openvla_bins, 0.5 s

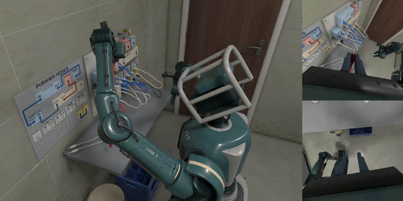R 124 0 1279, -17 79 59, 25 -55 80, 28. L -153 -176 943, 2 13 99, 100 3 -2, 13. Base. Camera 1763, 1 -83 -56

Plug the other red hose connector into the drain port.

128 128 128 128 128 128 64 128 128 128 128 128 128 1 126 131 128
